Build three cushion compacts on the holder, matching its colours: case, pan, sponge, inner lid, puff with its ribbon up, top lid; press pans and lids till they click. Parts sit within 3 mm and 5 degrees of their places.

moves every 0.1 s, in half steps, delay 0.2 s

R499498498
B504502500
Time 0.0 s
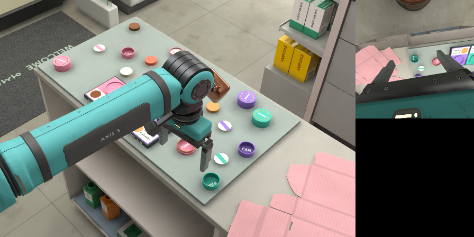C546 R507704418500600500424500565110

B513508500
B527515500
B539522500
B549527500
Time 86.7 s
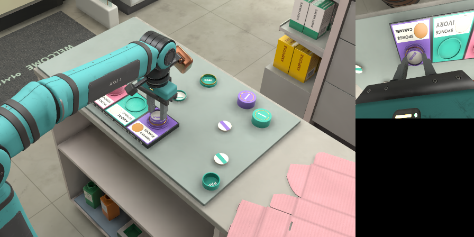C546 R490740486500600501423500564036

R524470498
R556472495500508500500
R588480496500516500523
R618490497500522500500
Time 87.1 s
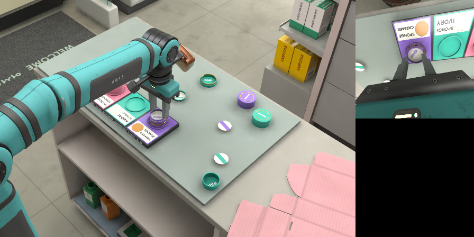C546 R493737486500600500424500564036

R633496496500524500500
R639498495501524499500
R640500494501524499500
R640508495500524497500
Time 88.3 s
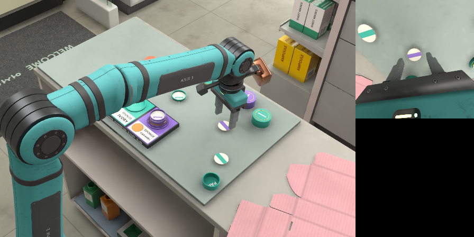C546 R541744485500600500449500586059

hold
hold
hold
R497508498
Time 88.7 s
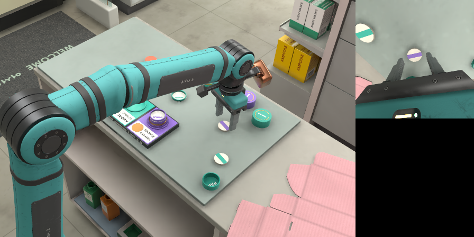C546 R541745485500600500449500586059

R498520496500498500500
R498526496
R499526497
R498518499
hold
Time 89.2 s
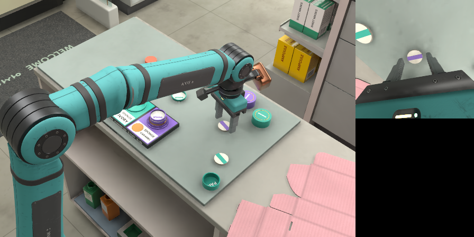C546 R541748484500600500449500586059

hold
hold
R498498499500500500476
hold
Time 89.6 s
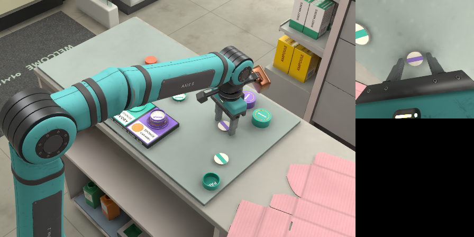C546 R541750484500600500449500586059

hold
hold
R498486499
R497468498
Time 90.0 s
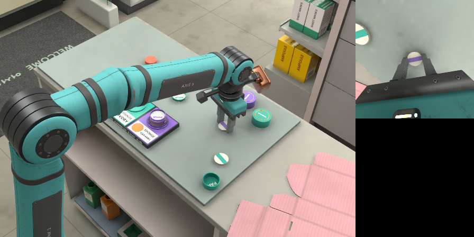C546 R541750484500600500449500586036

R484440500500498500500
R461416500500492500500
R429410502500488500500
R396422502500484500500
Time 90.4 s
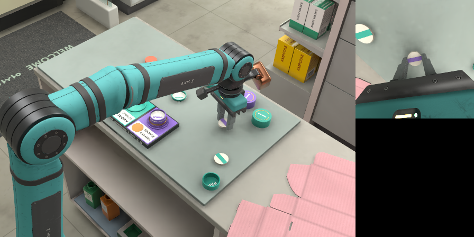C546 R540745484500600500448500586036

R370444502500482500500
R356468502500482500500
R351484503500482500500
R350494503500482500500
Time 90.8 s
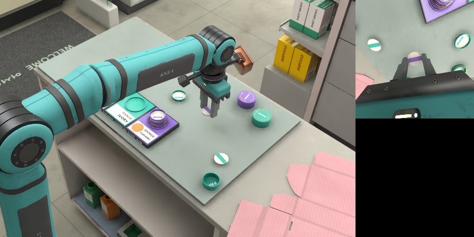C546 R528735485500600500442500582036

R358500503500482500500
R372504501502482501500
R399510500502486501500
R428514499
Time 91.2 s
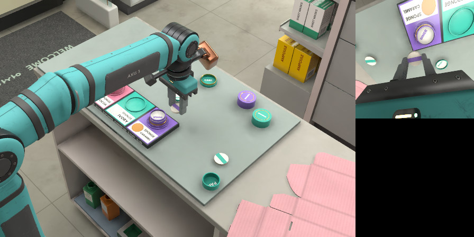C546 R502733485501600500434501575036

R456518500
R479518499
R490516499
hold
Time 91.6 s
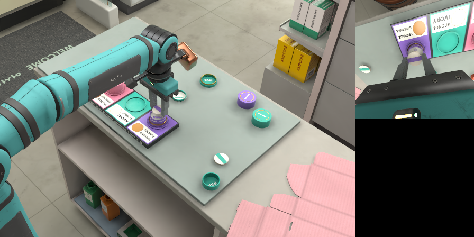C546 R491736486501600500430500571036

hold
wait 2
R499502499
R500504500
R500508500
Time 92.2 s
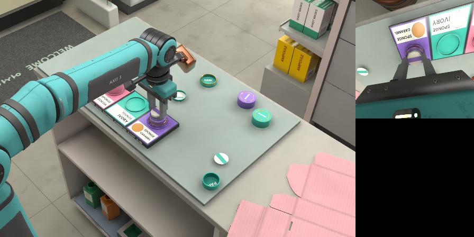C546 R491737486500600500430500571036

R500508500
R499506499
R499504499500498500514
hold
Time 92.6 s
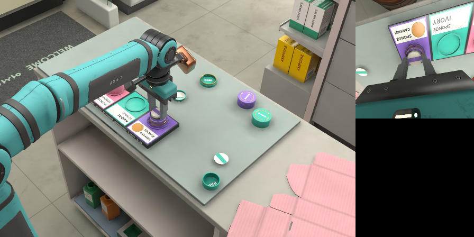C546 R491739486500600500430500571036

hold
R499498499500500500500
hold
hold
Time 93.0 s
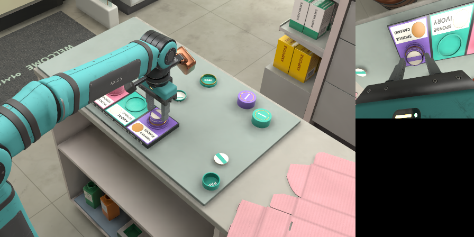C546 R491739486500600500429500571050

R504482499
R514470503
R547466515
R579474528500498500526
R609484541500496500500
R624492545
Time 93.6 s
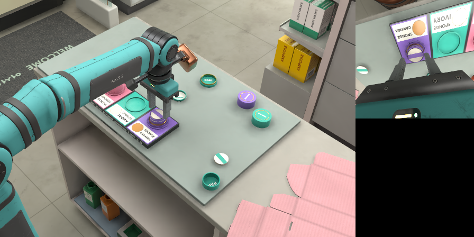C546 R492737486500600500430500571050

R631494547500494500500
R632496547
R635498547500494500500
R635498548
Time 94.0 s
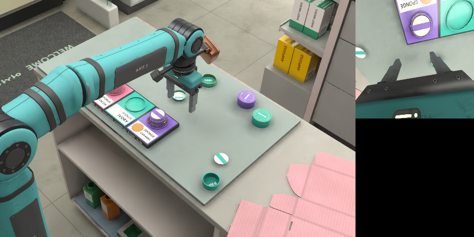C546 R510734493500600500428500570076

R636500548500494497500
R633500549
R631504548500496497500
R625506546500496500500
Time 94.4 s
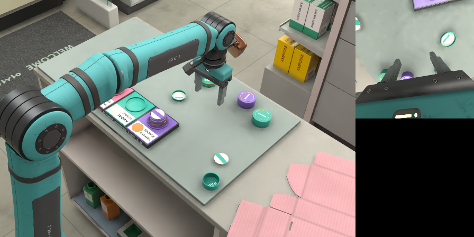C546 R531734501499600500426499567076

R612514542500496500500
R593522533500494500500
R564526521
R537528513
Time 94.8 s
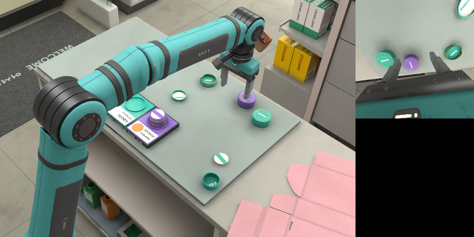C546 R551735508500600500425500566076

R517520504
hold
hold
hold
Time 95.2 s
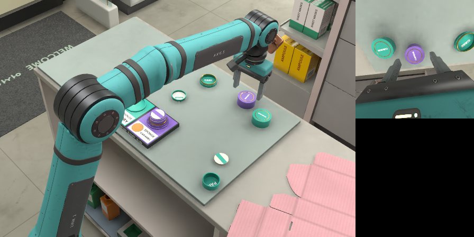C546 R560740511500600500423500564076

hold
hold
hold
R496496501
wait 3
